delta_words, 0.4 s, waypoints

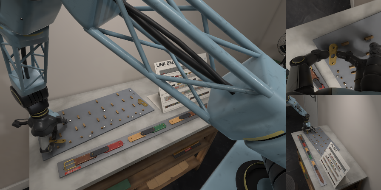R -362 599 433, -1 100 3, -20 -3 98, 18, tips 0 -23 157, 30 113 166, 0 18 160, -30 113 166. Camera 633, 3 59 81, 100 -6 0

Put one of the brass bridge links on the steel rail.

R right 1 up 9 near 1 tipaway 0 close 16t500505498i500489507m500491496r500487508
